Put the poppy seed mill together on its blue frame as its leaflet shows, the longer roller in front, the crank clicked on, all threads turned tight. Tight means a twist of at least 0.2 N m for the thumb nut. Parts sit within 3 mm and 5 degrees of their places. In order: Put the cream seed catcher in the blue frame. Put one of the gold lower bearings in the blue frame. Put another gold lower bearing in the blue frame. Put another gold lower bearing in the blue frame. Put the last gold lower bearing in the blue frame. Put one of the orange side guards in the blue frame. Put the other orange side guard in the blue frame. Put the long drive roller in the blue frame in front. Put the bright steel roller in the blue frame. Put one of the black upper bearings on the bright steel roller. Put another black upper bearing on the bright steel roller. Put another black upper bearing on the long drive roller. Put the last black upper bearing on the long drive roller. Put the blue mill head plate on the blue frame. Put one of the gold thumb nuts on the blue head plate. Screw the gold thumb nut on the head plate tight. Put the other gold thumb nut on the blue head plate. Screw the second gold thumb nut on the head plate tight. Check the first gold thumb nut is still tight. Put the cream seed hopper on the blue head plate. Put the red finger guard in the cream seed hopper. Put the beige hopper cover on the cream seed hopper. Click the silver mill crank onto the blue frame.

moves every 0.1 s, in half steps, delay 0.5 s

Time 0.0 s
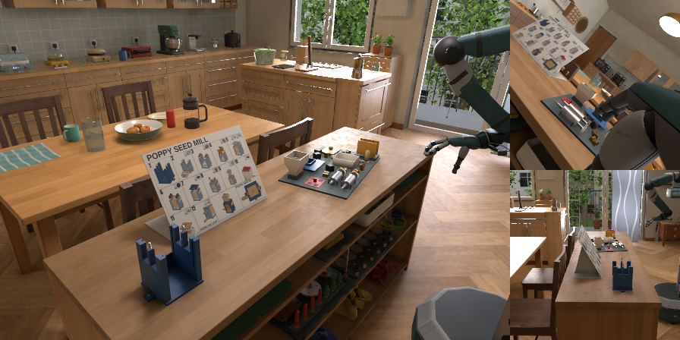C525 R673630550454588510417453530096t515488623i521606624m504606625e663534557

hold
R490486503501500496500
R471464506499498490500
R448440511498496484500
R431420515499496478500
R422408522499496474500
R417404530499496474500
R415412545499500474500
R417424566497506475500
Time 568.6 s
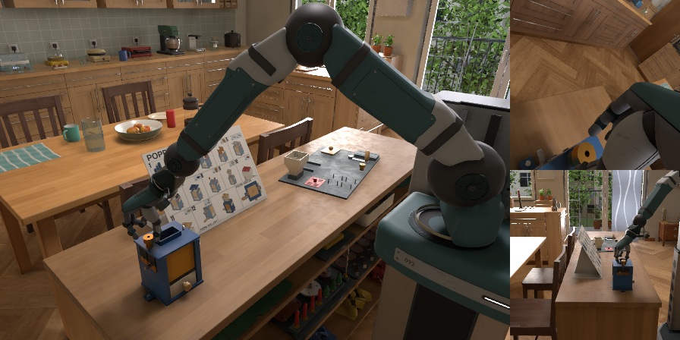C525 R434626425500600502403500526025t511516625i515568625m507544574e524512402

R528498514t497495501
R516500516502500498500
R512502520
R515502522502500498500
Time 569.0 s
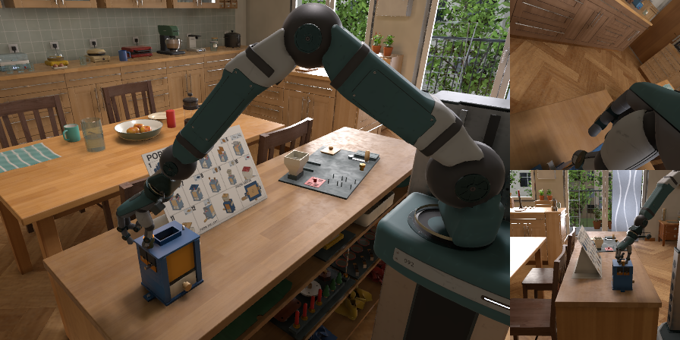C525 R434626421500600500403500526012t518529624i515568625m507544574e524511400

R519500523502500498500i500494500
R515502522502500498500
R505502523502500498500i500490499
R500500516502500498500i500491499
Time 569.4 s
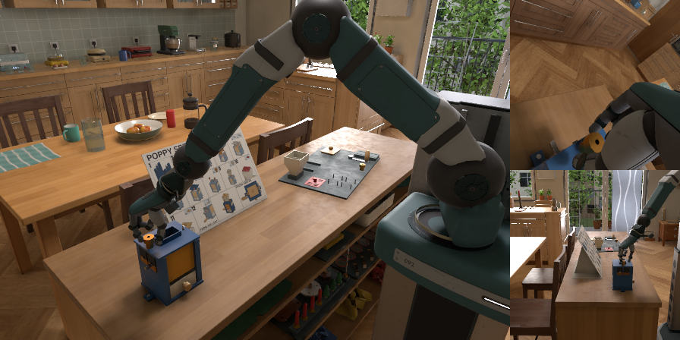C525 R440625422500600501404499526017t516526624i516572626m507544574e526508401

R499500508i500498500
R500500502i500502500
Ri500503500
hold
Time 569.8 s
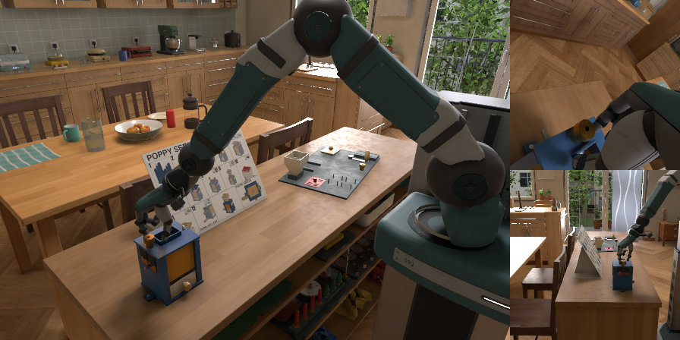C525 R442625427500600503404499527019t515525625i515573626m507544574e528508403

R488500498
R466500496498500500500
R461502491
R472502486498500502500
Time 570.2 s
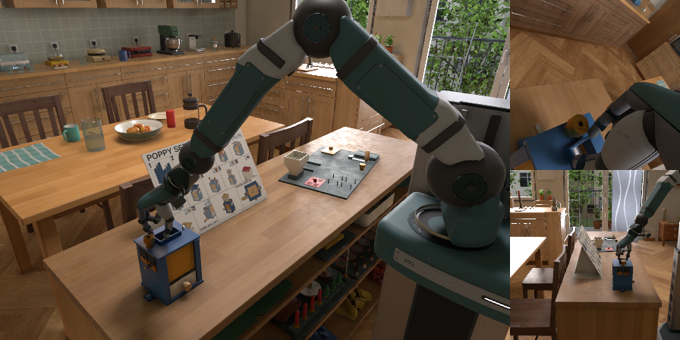C525 R442626429501600504404500527016t515525625i515567625m507544574e527508404

R484498484
R488498480498500502500
R484500480498500502500t506505499
R483500480498500502500t507508499
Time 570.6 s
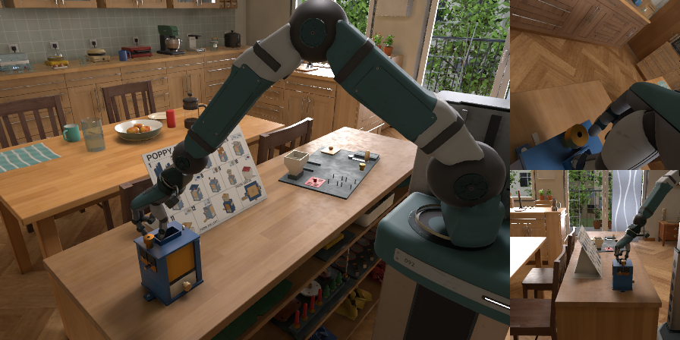C525 R438626429501600503404500526016t515525625i515568625m507544574e526510404

R486500480498500502500t507512499
R495500479498500502500t504514498
R512500485t501511498
R535500496t498501500
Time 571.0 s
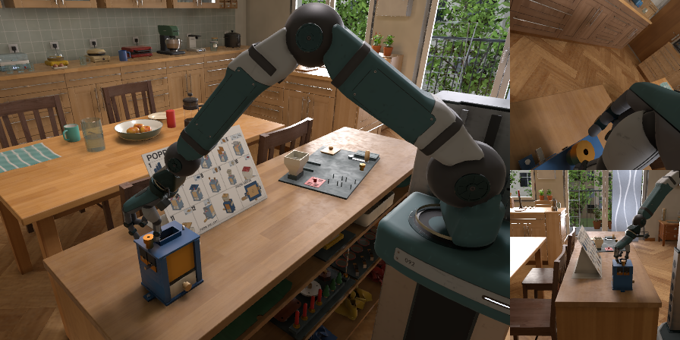C525 R435626425501600502404500526024t510517625i515568625m507544574e524512403

R539498507502502500500t497496501
R528498514
R516500516502500498500
R512500520
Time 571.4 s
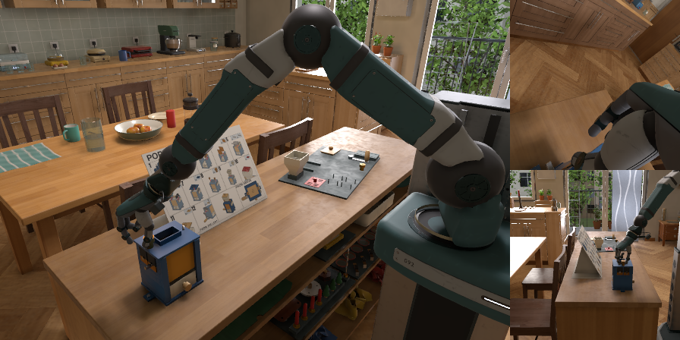C525 R433626421500600500403500526013t518528624i515568625m507544574e523512401

R515502522502500498500
R519502523502500498500t500499500i500494499
R515502522502500498500i500492499
R505500523502500498500i501491498
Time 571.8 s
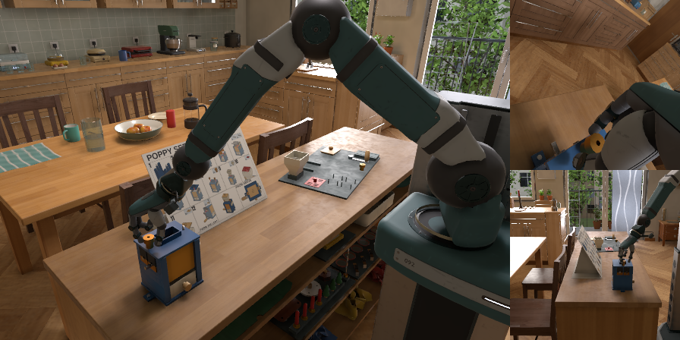C525 R439626422499600501404499527017t515526624i515571626m507544574e526509401

R488500515i501491498
R465500504i500498500
R460500495498500500500i500502501
R474500486498500502500
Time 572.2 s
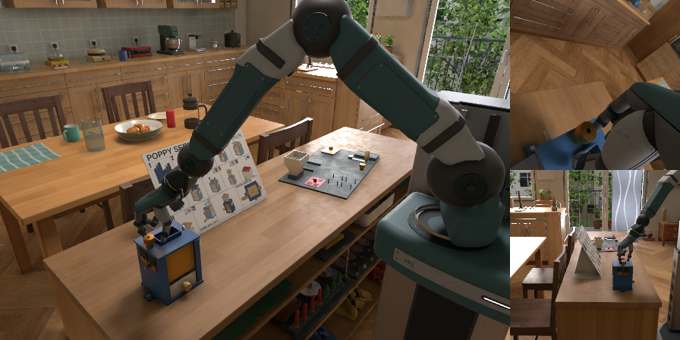C525 R442626427500600503404499527019t515525624i515574626m507544574e527508402

R484498484498500502500i500502500
R486500480498500502500t503503500
R484500480498500502500t505506500
R483500480498500502500t506509499
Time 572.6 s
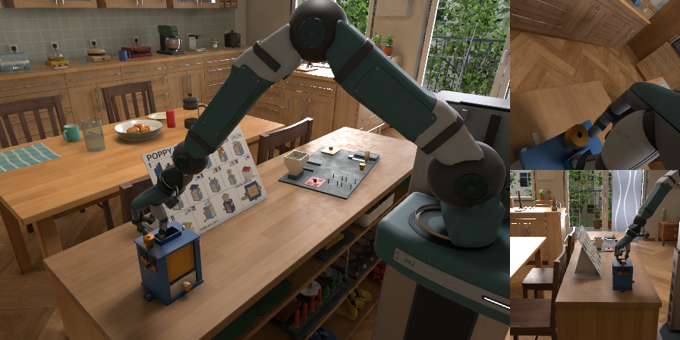C525 R438626429501600503404500526015t515525624i515566625m507544574e526510404

R486500480498500502500t507512499
R495500479498500502500t504514498
R512500485t502511498
R535500496t499501500
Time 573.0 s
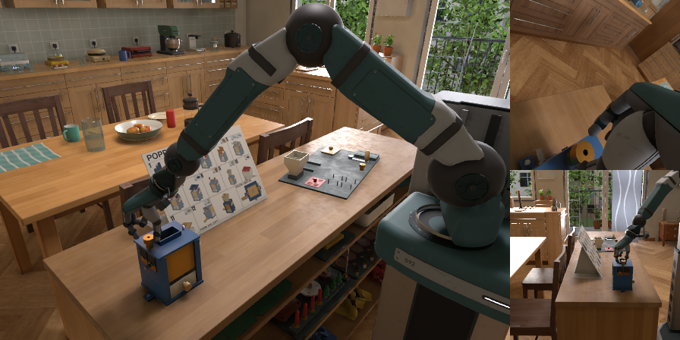C525 R435626425501600502404500526024t511517625i516568625m507544574e524512403

R539498507502502500500t497496500
R529498512t497495501
R516500516502500498500
R512502520
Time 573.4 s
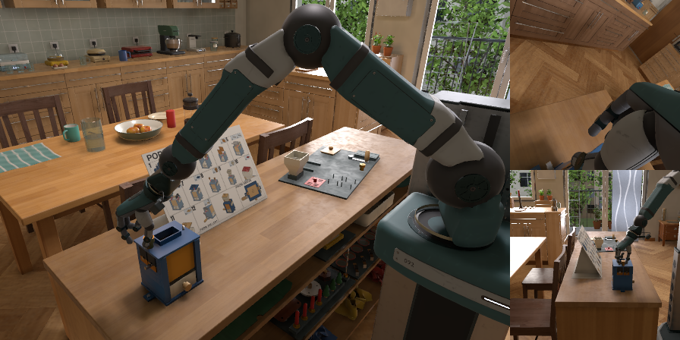C525 R433626421500600500403500526014t518528624i516569625m507544574e523512401

R515502522502500498500i499497500
R519502523502500498500i499494500
R515502522502500498500i500491499
R505500523502500498500i500489499
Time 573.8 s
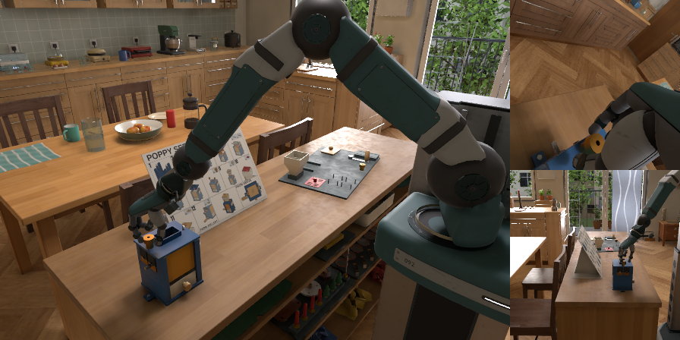C525 R440625422499600501404499527017t515525624i516571625m507544574e526509401

R488500517i501492499
R465500504i500498500
R461500493498500500500i500502500
R472500486498500502500i500503500
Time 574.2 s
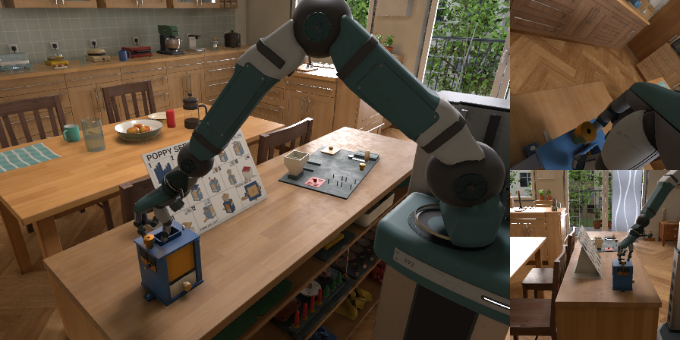C525 R442626426500600503404499527020t515524624i514575626m507544574e527508402

R484498484498500502500
R488498482498500502500t503503500
R484500480498500502500t505505499i500501500
R483500478498500502500t507508499
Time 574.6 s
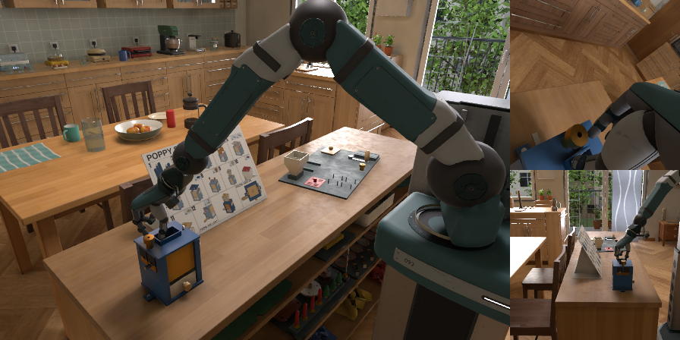C525 R438626429501600503404500526015t515524625i515566625m507544574e526510404

R485500478498500502500t509512499
R493500477498502502500t511515499
R512500485t505513498
R535500496500500500500t500502500
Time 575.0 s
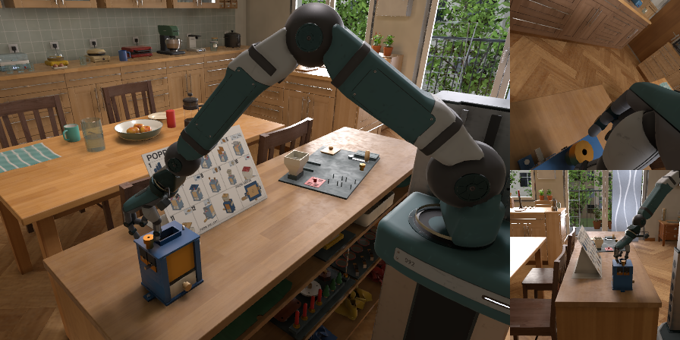C525 R435626426501600502404500526023t509518625i515568625m507544574e524512403

R539498507502500500500t497497501
R528498514502500498500t496495501
R516500516502500498500
R512502520502500498500
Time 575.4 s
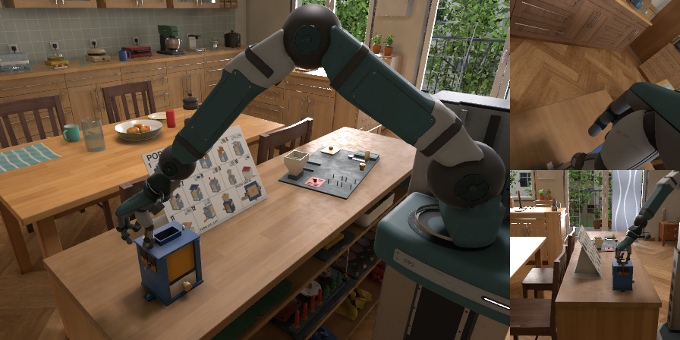C525 R433626421500600500404500526014t518527624i515569625m507544574e523512401

R515502524
R519500525502500498500i499495499
R515500522502500498500i500492499
R505500521502500498500i500491499
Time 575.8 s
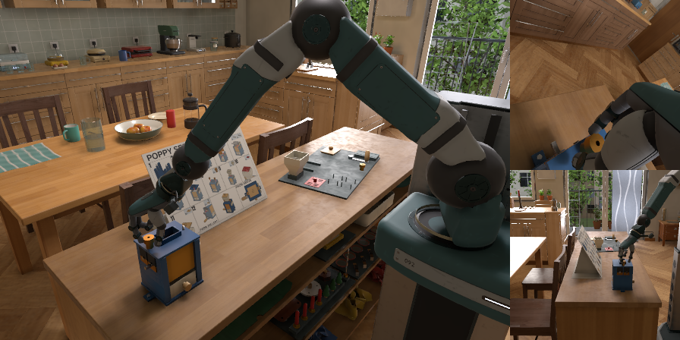C525 R439625422500600501404500526016t516526624i516570626m507544574e526509401

R490502513i501492499
R476502499i500497500
R474500486498500502500i500501500
R483498478496500501500i500503500
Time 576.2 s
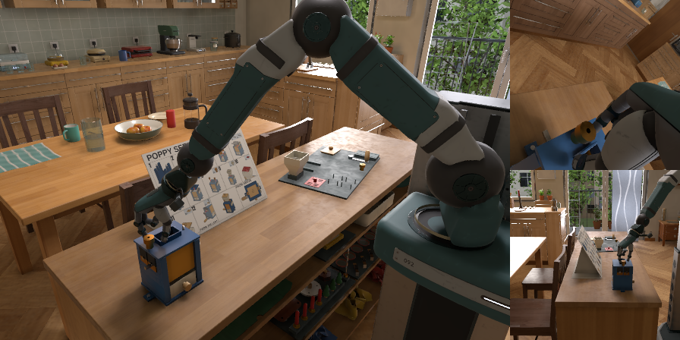C525 R442626427501600503404500526019t515525624i514574626m507544574e527508402

R492498481
R499500490
hold
hold
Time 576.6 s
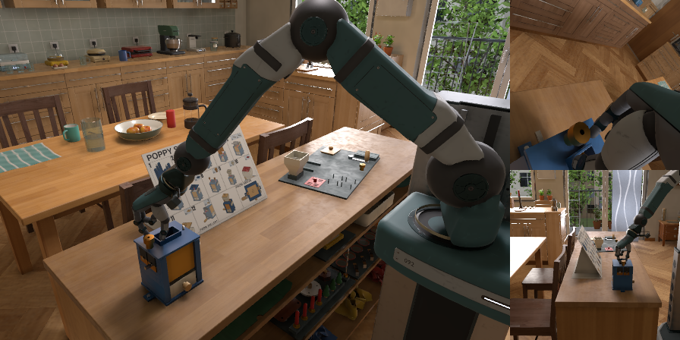C525 R439626428501600503403500526016t515525625i515566625m507544574e526509403

hold
Rt500506500i500496500
hold
Rt500506500i500496500
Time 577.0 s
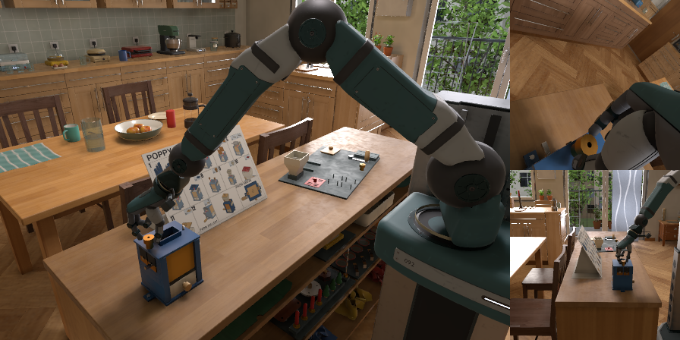C525 R438626425501600502404500526017t515525625i515569625m507544574e525510402

Rt500500499i500496500
Ri500498500
Rt501513496i501491497m500500498
Rt502525492i503481493m500500497
Rt504533487i505473488m500500497
R500500502498506502500t504532488m500500497
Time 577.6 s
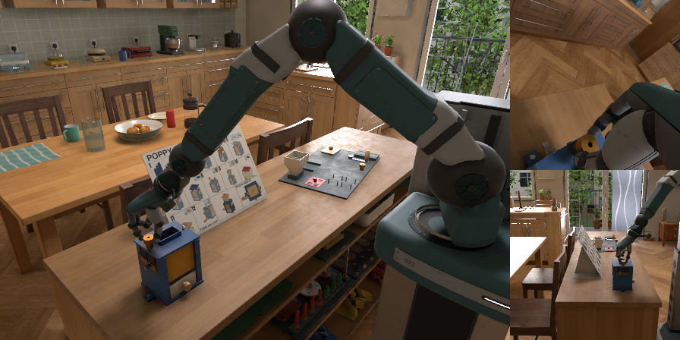C525 R438626425501600502403500526011t515528625i515565625m507544574e525510402

R500500502491514505500t504531488m500500497
R499502504485522506500m500500497
R499504506479532509500m500500497
R501504506476538513500
R503504506474540515500t508531488m500500497
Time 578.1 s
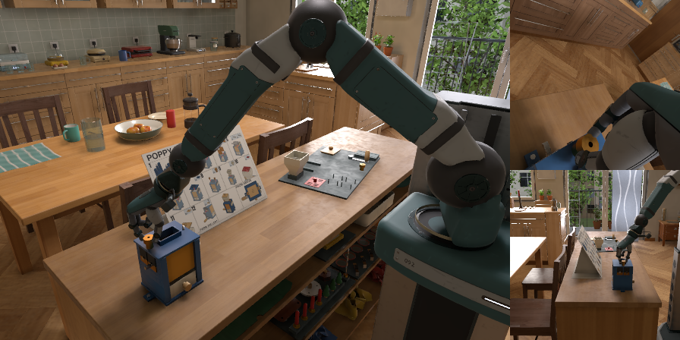C525 R438626425501600502404500527008t514530624i515563625m507544571e525510402

R505506509472542516500
R505506509473542521500t510531488m500500497
R507506507475538523500
R507506505477532523500
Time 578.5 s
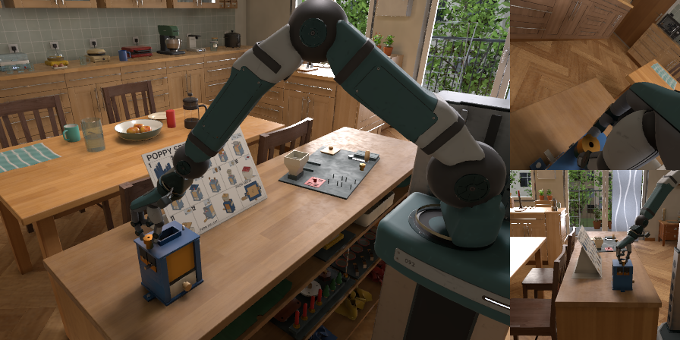C525 R438626424494599489411499545008t511530624i515563625m507544568e525510403

R505506505481526522500t512531488m500501498
R505506505486520518500
R503506504491512511500
hold
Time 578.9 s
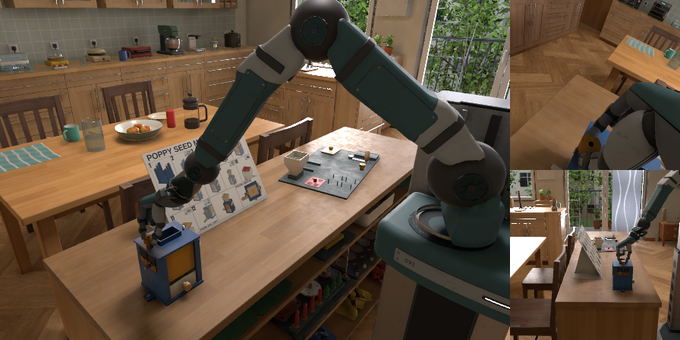C525 R438626425475593474428500569008t510531624i516563625m507544564e526509403

hold
Rt511523492i503479492
Rt504508498i501493498
Rt500499500i500501500
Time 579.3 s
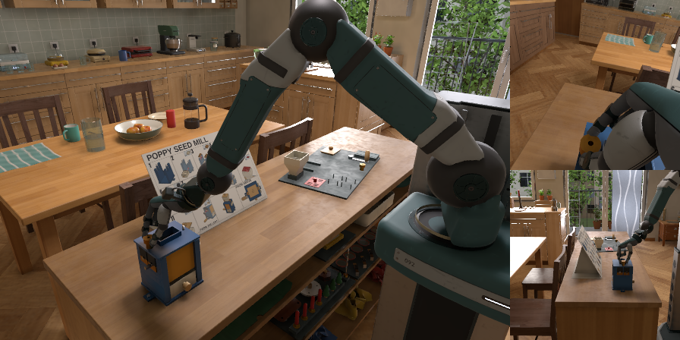C525 R438626425457585469441500581008t509531624i516563625m507545562e526510404

Rt500497500i500503500
R501504504t500495500i500504500
Rt503494500i499505500m500499505
Rt505495500m500498507
Rt505498501i500501500m499499508
R500500502502498500500i500499500m499500506
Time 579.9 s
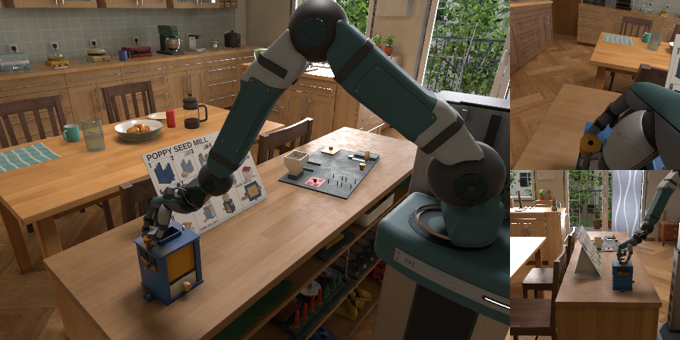C525 R438626425456584468442500581011t509529624i516566625m507545562e526510404

R498500502509490493500i500499500m500500505
R496500499516480484500m500500502
R496498499521472477500m500500502
R494498499525466475500
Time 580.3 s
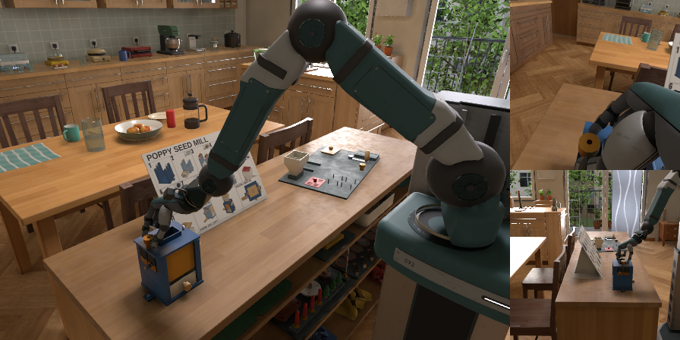C525 R438626425456584469442500581019t513523624i515571625m507543568e526510404

R496500499521468479500
R498500500514476484500
R498500500507488491500
hold
